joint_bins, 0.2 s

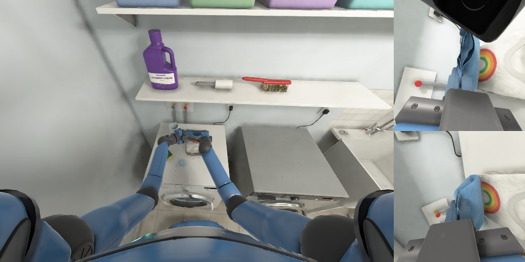R joints -22 14 78 -34 -40 130, 686 -53 179, 87 -3 -50, -50 3 -87, 9. L joints -3 18 70 57 -45 -137, 692 54 180, 67 -62 -41, -51 2 -86, 8. Torso joints 841. Base. Camera 107 0 911, 63 0 -77, 0 -100 0

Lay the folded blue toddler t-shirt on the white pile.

126 123 129 122 131 135 18 128 123 130 130 129 125 18 128 128 128 128
